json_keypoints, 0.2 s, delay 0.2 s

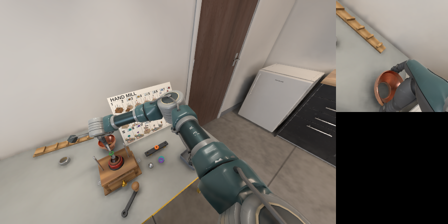R 664 18 58, 1 0 -100, 100 -1 1, 93, tips 13 -8 124, 23 99 126, 6 100 126, -10 43 56, -22 41 51. Base. Camera 126 -50 585, 66 -44 -61, -56 -83 0
{"arm": {"points": [663.1, 18.3, 177.6, 607.7, 18.7, 57.1, 720.2, 17.8, 58.0], "thumb": [12.6, -8.1, 123.7], "index": [23.2, 99.3, 126.3], "middle": [6.0, 99.6, 125.7], "ring": [-10.4, 42.6, 55.9], "little": [-22.2, 41.4, 51.3]}, "base": [0.0, 0.0, 0.000]}

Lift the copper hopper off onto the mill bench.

{"arm": {"points": [662.6, 18.2, 177.8, 605.4, 18.6, 57.4, 721.4, 17.6, 58.3], "thumb": [15.1, -14.0, 122.6], "index": [24.1, 107.4, 124.0], "middle": [6.0, 105.5, 125.8], "ring": [-10.4, 41.0, 61.5], "little": [-21.4, 39.9, 55.7]}}
